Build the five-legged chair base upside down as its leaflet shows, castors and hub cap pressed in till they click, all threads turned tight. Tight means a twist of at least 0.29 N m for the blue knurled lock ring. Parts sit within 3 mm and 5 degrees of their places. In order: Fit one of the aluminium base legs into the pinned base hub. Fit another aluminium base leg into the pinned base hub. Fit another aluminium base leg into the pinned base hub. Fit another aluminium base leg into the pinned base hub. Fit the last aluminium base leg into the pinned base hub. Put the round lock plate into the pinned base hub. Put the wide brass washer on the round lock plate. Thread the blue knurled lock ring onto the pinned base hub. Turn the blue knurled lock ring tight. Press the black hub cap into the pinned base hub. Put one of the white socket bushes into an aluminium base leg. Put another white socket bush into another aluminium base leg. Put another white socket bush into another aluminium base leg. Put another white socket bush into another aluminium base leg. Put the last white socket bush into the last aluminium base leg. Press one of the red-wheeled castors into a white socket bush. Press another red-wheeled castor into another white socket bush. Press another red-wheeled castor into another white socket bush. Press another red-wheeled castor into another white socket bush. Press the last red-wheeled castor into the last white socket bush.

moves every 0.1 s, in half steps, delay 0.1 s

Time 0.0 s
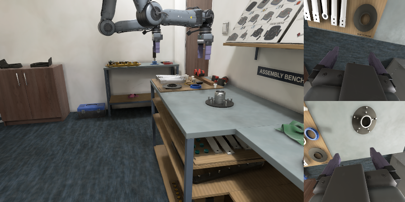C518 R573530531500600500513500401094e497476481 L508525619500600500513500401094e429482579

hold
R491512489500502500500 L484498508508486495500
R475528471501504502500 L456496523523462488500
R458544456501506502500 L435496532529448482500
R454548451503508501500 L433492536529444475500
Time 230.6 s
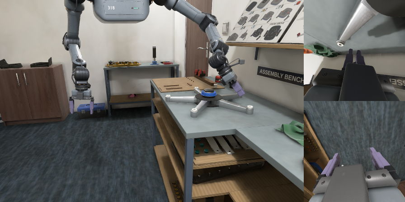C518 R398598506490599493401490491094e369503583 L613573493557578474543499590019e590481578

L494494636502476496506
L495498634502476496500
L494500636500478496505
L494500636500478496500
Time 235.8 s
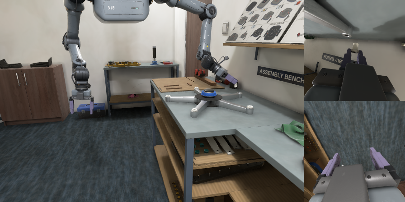C518 R398598506490599493401490491094e369503583 L632571547576553462544502590022e595462603

L517510444498518489500
L509506473498510494500
hold
hold
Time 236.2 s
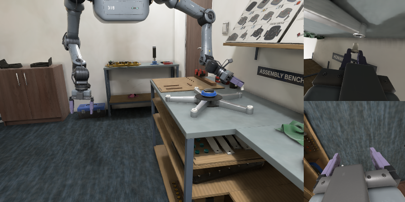C518 R398598506490599493401490491094e369503583 L636572536574547452554500584022e592470600

hold
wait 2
L491510508
L485518517
L489518512
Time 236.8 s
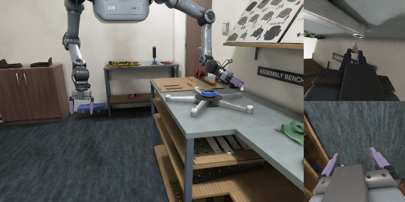C518 R398598506490599493401490491094e369503583 L635573537574547452554501584022e592471600

L498514504
L500512500
L500510500
L500508500
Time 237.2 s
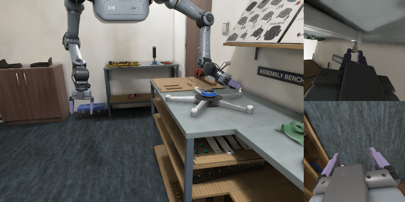C518 R398598506490599493401490491094e369503583 L634577539574547452554501584022e590474601

hold
L497502502
L495502503501500502500
L497502502502500503500
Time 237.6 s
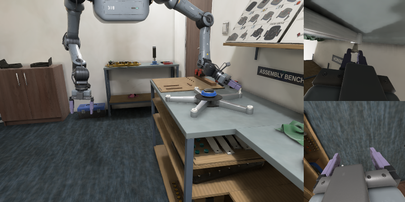C518 R398598506490599493401490491094e369503583 L633578539574547452554501584022e590475601

L500504500505500508500
L502508496511500517500
L504508495515500524500
L506506494515500524500
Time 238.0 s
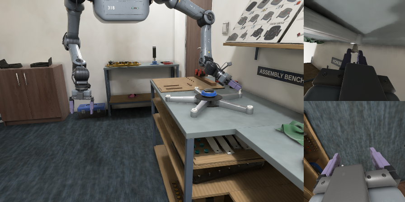C518 R398598506490599493401490491094e369503583 L634578539571554454554501584022e592471600

L504508495512504519500
L501512497506524510500
L496516498503546505500
L494516499503556501500
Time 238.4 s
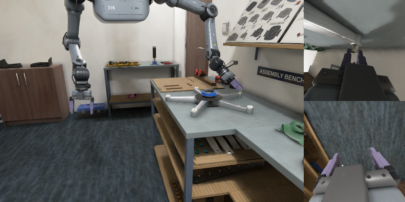C518 R398598506490599493401490491094e369503583 L635579538559567455560501580022e596462600

L493516500503558501500
L493512497500556500500
L494510499500556500500
L493514500502556499500
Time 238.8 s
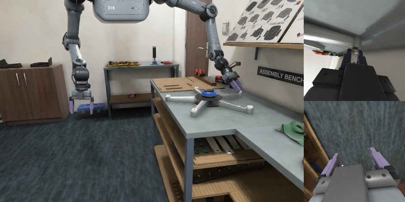C518 R398598506490599493401490491094e369503583 L634581538535568435588501548022e595463601

L493518500502556499500
L491520501502556499500
L491522501502554499500
L491520501502532499500
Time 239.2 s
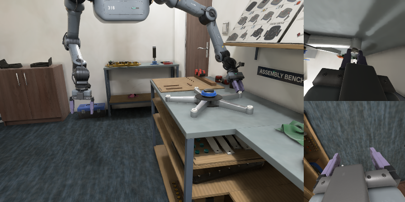C518 R399598506490599493401490491094e369503583 L633582537504567426600501507022e594468599

L493520500503510501500
hold
hold
L494522499503470501500
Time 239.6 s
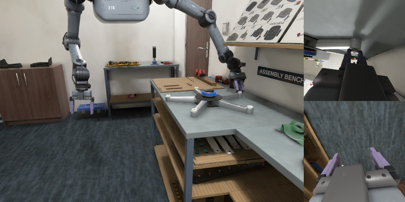C518 R398598506490599493401490491094e369503583 L633582538493567426600501492022e593472597

L497524499504440500500
L497526502506430501500
L498526504505428504500
L498526504504428502500
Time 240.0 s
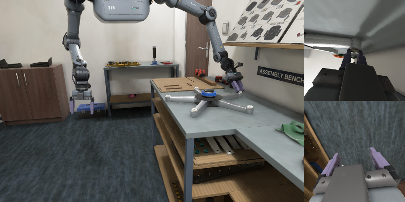C518 R399598506490599493401490491094e369503583 L634582537520567428596500527022e594466600

L497526507502428503500
L497526507502428503500
L496526505503434505500
L494524506503460505500
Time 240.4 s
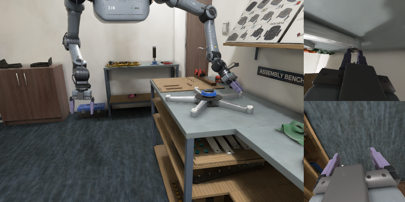C518 R399598506490599493401490491094e369503583 L635582538554566449568500573022e594465601

L493524504502486503500
hold
hold
L497512502501498502500
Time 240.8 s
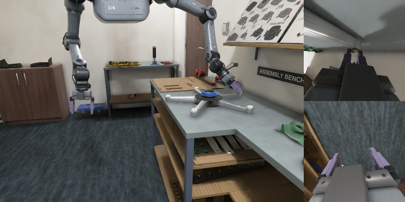C518 R399598506490599493401490491094e369503583 L635582538562567459554500584022e594466600

L498502501500498500511
L499500498
hold
hold
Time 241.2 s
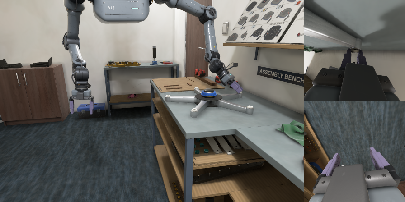C518 R398598506490599493401490491094e369504583 L635582538563567460554500584024e594466600

L500500500
hold
L499498503
L488484510
L476472518501502502500
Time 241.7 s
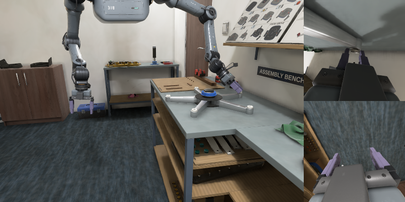C518 R398598506490599493401490491094e369503583 L635582538563567460554500584033e594466600

L473470517505516504500
L480474510509532506490
L498488497510548508500
L513502487511562510481
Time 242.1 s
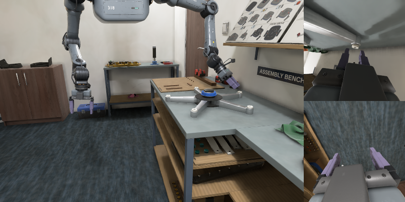C518 R398598506490599493401490491094e369503583 L629576541555570455564499577033e597456602

L517506482509568506500
L516504485503564505500
L511502488498552504500
L507500493496536500500
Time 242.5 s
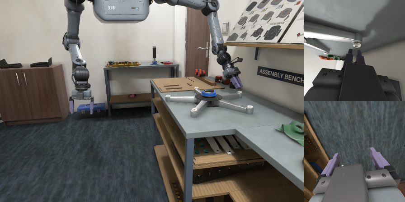C518 R398598506490599493401490491094e369503583 L633577538526575440592499538014e598453601

L502502496497518499500
hold
hold
hold
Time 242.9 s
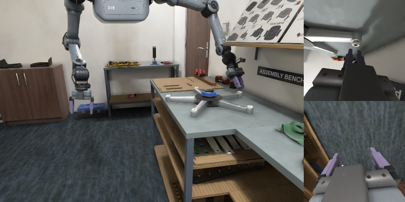C518 R398598506490599493401490491094e369503583 L634577537515574435598500522014e597456601

L500512500
L500526500
L496530500501500502500
L494526502504500502500
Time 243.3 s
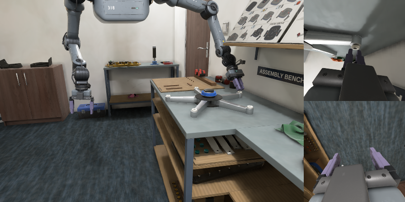C518 R398598506490599493401490491094e369503583 L634580537515574435598500522014e596459601

L493530504
L490536504504500502500
L489536505
hold
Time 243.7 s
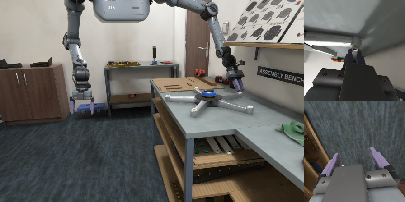C518 R399598506490599493401490491094e369503583 L634581537514574435598501521015e596460601

L489536505506500501497
L489536505506500501497
L489536505506498501497
L489536505506498501497
hold
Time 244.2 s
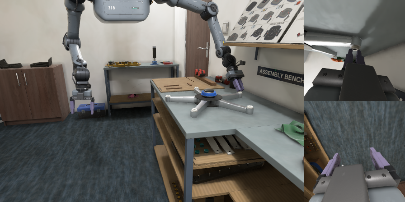C518 R399598506491599493401490491094e369503583 L634581537514574434598500522013e596460601

hold
L487542506507500503500
L484546505
hold
L492504498500500500500
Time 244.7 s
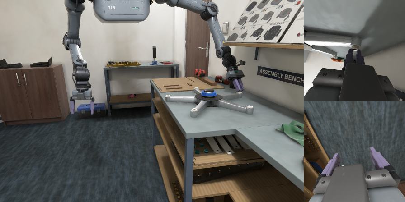C518 R399598506491599493401490491094e369503583 L634581537514574434598501521013e596461601

hold
hold
hold
hold
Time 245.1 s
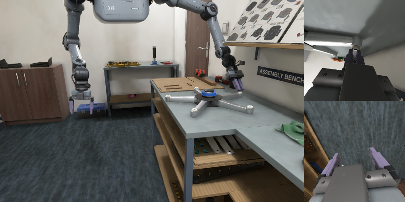C518 R398598506490599493401490491094e369504584 L633581537514574434598501521012e596460601

L494488516502498503500
L486472537504492507500
L467466568507472522500
R501502502 L442472591509454540505
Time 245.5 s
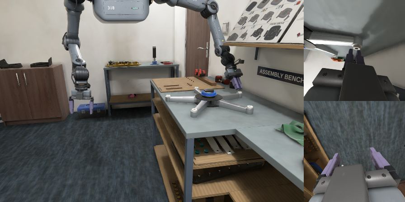C518 R398598506490599493401490491094e369503583 L632578541514575436597503524012e597455602

L431482608509440548500
L433486614509430551512
L440488621511426550500
L450486627514424548518
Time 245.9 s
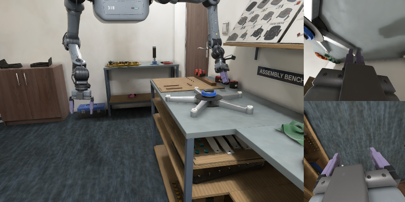C518 R398598506490599493401490491094e369503583 L618573564512584447571530564016e599439602

L462486631515422545500
L469486631514422541511
L473486633514420536500
L476486634516418533510
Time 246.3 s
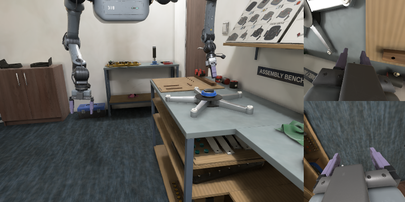C518 R398598506490599493401490491094e369503583 L608569593509592463511536593045e599432601

L477486635517418530500
L479484634516418525508
L484484636518416521500
L493484635519416519505
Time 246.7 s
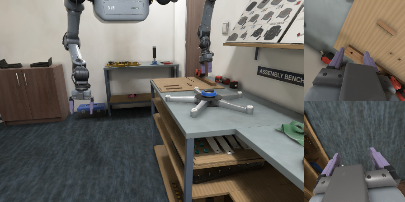C518 R398598506490599493401490491094e369503583 L603565623505598479446520582063e599431602

L504484637520416513500
L510484636521416510500
L519484630520420506500
L526486619518426503500
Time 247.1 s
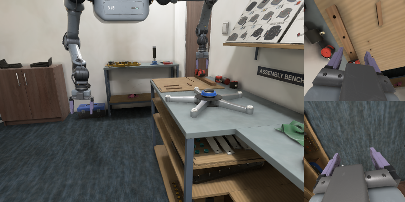C518 R398598506490599493401490491094e369503583 L603562653502600497406503533068e598436606

L526490593514444500500
L520494561510462501503
L511496529506480498500
hold
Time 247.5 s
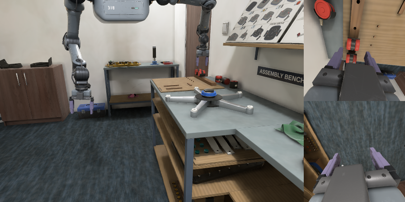C518 R398598506490599493401490491094e369503583 L608559674499600508400500490068e596444611

L501500502500500500500
hold
hold
hold
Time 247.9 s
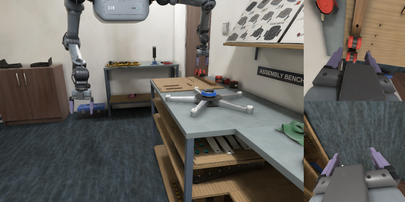C518 R398598506490599493401490491094e369503583 L608559676499600509401500487071e595445611

L499524503
L500550507497502499500
L497558507
L499556506497500499500
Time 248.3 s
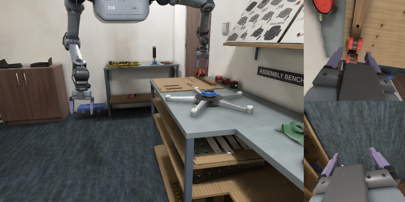C518 R398598506490599493401490491094e369503583 L608564676499600508401500488071e594449614

L502552503
L500546504
L499536503
L500526500
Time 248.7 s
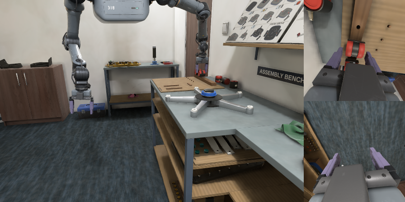C518 R398598506490599493401490491094e369503583 L608576677499600506401500488071e589459618

hold
L500504500
hold
L500500500500500500460
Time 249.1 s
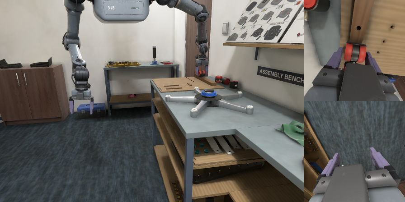C518 R398598506490599493401490491094e369503583 L608579677499600506401500488071e587461619

L500500500500500500460
L500500500500500500460
hold
hold
L500498500500500500460
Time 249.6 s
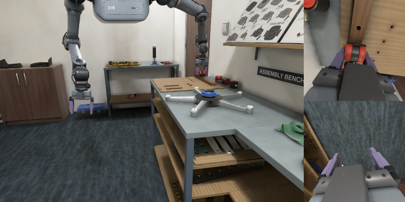C518 R398598506490599493401490491094e369503583 L608579677499600506401500488054e587462620

L500500500500500500490
L501500502500500500490
L500500500500500500490
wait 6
L501498502
hold
L499500503
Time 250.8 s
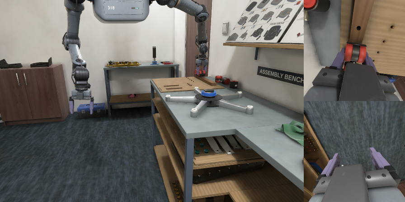C518 R398598506490599493401490491094e369503583 L608579677499600506401500488053e587461620

L499500503
hold
L499494503
L500472500
L501446497
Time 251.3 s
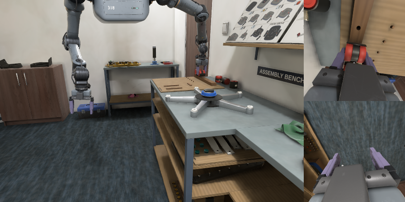C518 R398598506490599493401490491094e369503583 L608578678499600506401500488053e587461620

L498430485502502499500
L492428465500504500500
L479452426498506501500
L468478390498510501500
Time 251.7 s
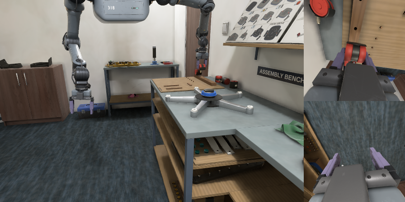C518 R398598506490599493401490491094e369503583 L607564672500600507400501490053e594448613

L460492374499512503500
L459494372499512503500
L459494372497512502500e502430473
L459496372497512502500e497440481
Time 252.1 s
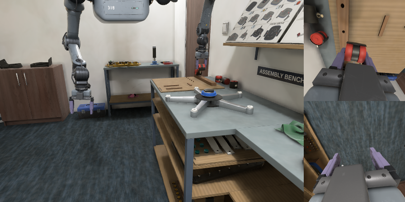C518 R398598506490599493401490491094e369503583 L598561644500600506400500500053e599429601

L460496374499510503500e498452478
L460496374499510503500
L462498373498512501500
L460500374498512501500
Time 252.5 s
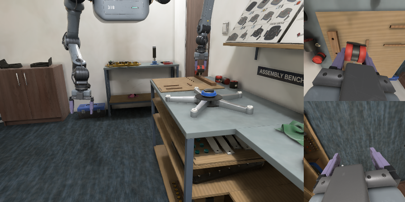C518 R398598506490599493401490491094e369503583 L590561616500600505400499508053e598418597

L461500375498510501500
L462500373498510501500
L462500373498510501500
L461500375500510500500
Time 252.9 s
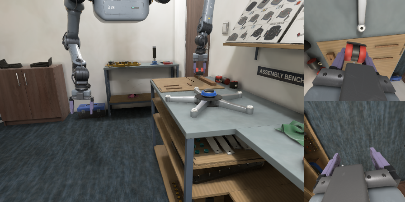C518 R398598506490599493401490491094e369503583 L581561587499600504401499517053e598417596

L461500375501512502500
L461500375499512503500
L461500375500510500500
L461502375500510500500
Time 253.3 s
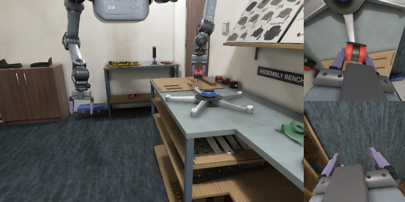C518 R398598506490599493401490491094e369503583 L573561559499600504403498525053e600431598

L460502374500510500500
L461502375500512500500
L462502377500512500500
L463504382500510500500e470594396
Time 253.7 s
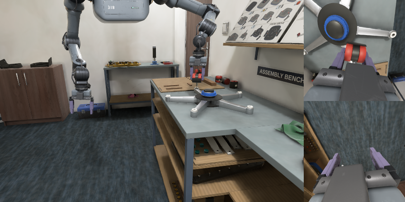C518 R398598506490599493401490491094e369503583 L564561530498600503406498533053e596464593

L463506382499510498500e478550379
L464506380499512498500e479522374
L462508377498512501500e475506371
L459510376498510501500e470492370
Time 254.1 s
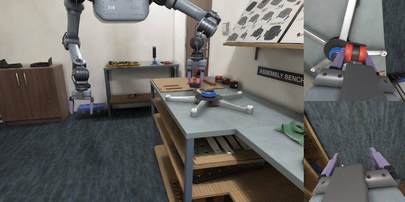C518 R398598506490599493401490491094e369503583 L556562504499600503409498541053e591478567

L460512374498510501500e462478370
L462512373498510501500e453466371
L463514379497510499500e445460376
L466514384497510499500e434470393
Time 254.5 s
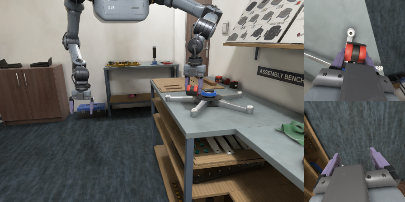C518 R398598506490599493401490491094e369503583 L547566476498600503412497548053e582474538

L474510407497508499500e436488422
L480508435497506499500
L491508468
L498502489
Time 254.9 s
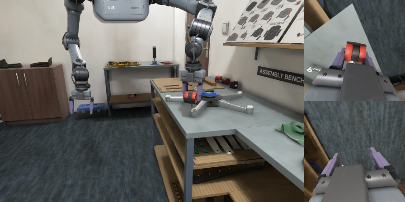C518 R398598506490599493401490491094e369503583 L541568457499600501415498553053e569470519

L502500499500500500500
hold
L499500503
L507500519
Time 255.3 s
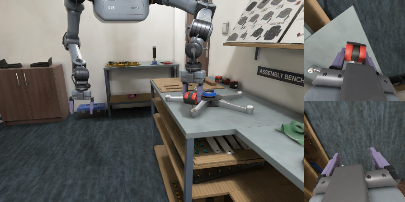C518 R398598506490599493401490491094e369503583 L542568457499600501415498553053e567471518

L519502538
L522510543
L518516536
L509516522
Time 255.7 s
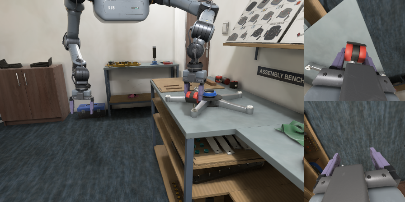C518 R398598506490599493401490491094e369503583 L545570464499600501415498553053e573471523

L502512511
L498510501
L497506495
L501502494
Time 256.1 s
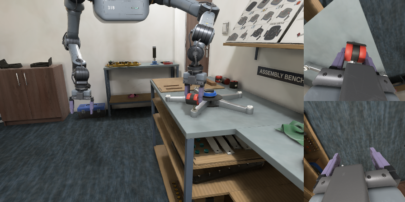C518 R398598506490599493401490491094e369503583 L546572466499600501415498553053e574473526

L506500498
L504502502
L498502504
L497504502
